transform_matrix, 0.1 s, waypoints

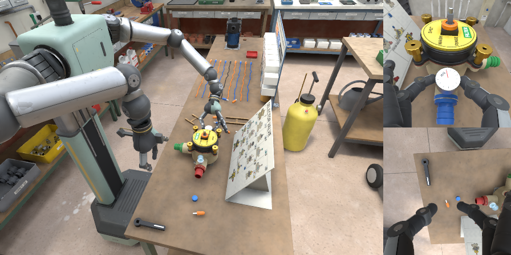R 453 -298 289, 1 0 -100, -1 100 0, 32, tips 0 -26 145, 23 98 133, 0 24 147, -23 103 129. L 585 106 116, -3 -86 -50, -100 4 -1, 36, tips 0 29 145, 23 -88 140, 0 -25 146, -23 -90 140. Base. Camera 724 -735 857, -20 73 -65, 97 23 -5
right matrix: -1.000 -0.011 0.010 0.453 -0.011 1.000 0.002 -0.298 -0.010 0.001 -1.000 0.289; gripper: 0.032; thumb: 0.000 -0.026 0.145; index: 0.023 0.098 0.133; middle: 0.000 0.024 0.147; ring: -0.023 0.103 0.129
left matrix: -0.030 -0.999 -0.027 0.585 -0.501 0.038 -0.864 0.106 0.865 -0.013 -0.502 0.116; gripper: 0.036; thumb: 0.000 0.029 0.145; index: 0.023 -0.088 0.140; middle: 0.000 -0.025 0.146; ring: -0.023 -0.090 0.140
base: 0.000 0.000 0.000

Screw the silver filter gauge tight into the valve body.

right matrix: -1.000 -0.010 0.014 0.453 -0.010 1.000 0.001 -0.299 -0.014 0.001 -1.000 0.289; thumb: 0.000 -0.025 0.145; index: 0.023 0.103 0.129; ring: -0.023 0.101 0.130
left matrix: -0.103 -0.983 -0.153 0.586 -0.500 0.184 -0.847 0.106 0.860 -0.011 -0.510 0.115; gripper: 0.021; thumb: 0.000 0.023 0.143; index: 0.023 -0.086 0.141; middle: 0.000 -0.018 0.144; ring: -0.023 -0.089 0.140
